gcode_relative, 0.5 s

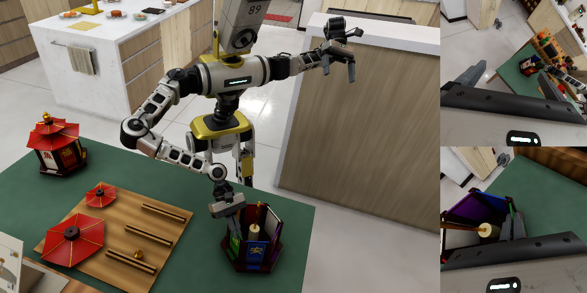R 572 -194 146, 69 8 -72, 12 -99 0, 3. L 304 311 496, 74 -32 -59, -15 -94 32, 110. Base. Camera 1049 -472 953, -71 31 -63, 37 93 3

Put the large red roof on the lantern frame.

T1 G91 G1 X-1.8 Y-0.3 Z8.3 A0.0 B0.0 C0.0 S19.8
